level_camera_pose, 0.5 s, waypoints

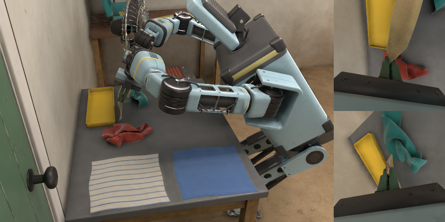R -193 664 1366, -41 91 2, 91 41 -3, 4. L -204 661 1166, -43 90 1, 90 43 -3, 4. Base. Camera 1554, -1 53 85, 100 2 0
R452666591459591502591541497004 L449665542457590501590543497004 B500500500

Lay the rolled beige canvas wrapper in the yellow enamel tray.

R423672604455589493588546515002 L430671555454588491587547515001
